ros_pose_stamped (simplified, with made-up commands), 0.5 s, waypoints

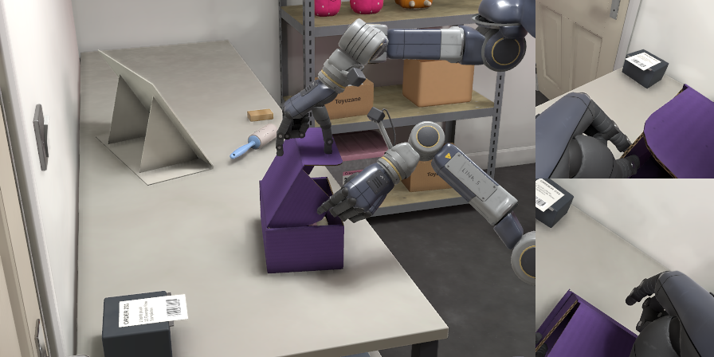R 582 36 240, 1 0 -100, 100 -6 1, 55, tips 15 -1 125, 15 94 125, 6 43 74, -10 40 66, -22 39 60. L 554 105 139, 67 -38 -64, -50 -87 -1, 0, tips 16 -37 124, 17 -52 126, 6 -45 62, -10 -43 56, -22 -42 51. Base. Camera 818 1370 792, -11 -90 -41, -99 13 -3
right_pose: {position: {x: 0.5815, y: 0.0355, z: 0.2400}, orientation: {x: 0.728, y: 0.685, z: 0.002, w: 0.002}}
right_gripper: {position: 0.0550}
right_thumb: {thumb_x: 0.0151, thumb_y: -0.0011, thumb_z: 0.1248}
right_index: {index_x: 0.0150, index_y: 0.0943, index_z: 0.1251}
right_middle: {middle_x: 0.0065, middle_y: 0.0433, middle_z: 0.0742}
right_ring: {ring_x: -0.0099, ring_y: 0.0398, ring_z: 0.0659}
right_little: {little_x: -0.0217, little_y: 0.0394, little_z: 0.0596}
left_pose: {position: {x: 0.5539, y: 0.1047, z: 0.1387}, orientation: {x: 0.873, y: -0.236, z: 0.413, w: 0.107}}
left_gripper: {position: 0.0000}
left_thumb: {thumb_x: 0.0157, thumb_y: -0.0374, thumb_z: 0.1242}
left_index: {index_x: 0.0167, index_y: -0.0516, index_z: 0.1257}
left_middle: {middle_x: 0.0060, middle_y: -0.0454, middle_z: 0.0622}
left_ring: {ring_x: -0.0099, ring_y: -0.0429, ring_z: 0.0560}
left_little: {little_x: -0.0219, little_y: -0.0418, little_z: 0.0508}
base: {forward: 0.0000, left: 0.0000, turn_left: 0.000}

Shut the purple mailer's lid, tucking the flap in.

right_pose: {position: {x: 0.5770, y: 0.0360, z: 0.2257}, orientation: {x: 0.728, y: 0.686, z: 0.001, w: 0.001}}
right_gripper: {position: 0.0549}
right_thumb: {thumb_x: 0.0151, thumb_y: -0.0006, thumb_z: 0.1239}
right_index: {index_x: 0.0149, index_y: 0.0947, index_z: 0.1254}
right_middle: {middle_x: 0.0065, middle_y: 0.0436, middle_z: 0.0734}
right_ring: {ring_x: -0.0100, ring_y: 0.0401, ring_z: 0.0655}
right_little: {little_x: -0.0215, little_y: 0.0394, little_z: 0.0596}
left_pose: {position: {x: 0.5537, y: 0.1031, z: 0.1358}, orientation: {x: 0.874, y: -0.239, z: 0.408, w: 0.110}}
left_gripper: {position: 0.0001}
left_thumb: {thumb_x: 0.0124, thumb_y: -0.0561, thumb_z: 0.1173}
left_index: {index_x: 0.0198, index_y: -0.0330, index_z: 0.1175}
left_ring: {ring_x: -0.0100, ring_y: -0.0428, ring_z: 0.0559}
left_little: {little_x: -0.0215, little_y: -0.0418, little_z: 0.0507}
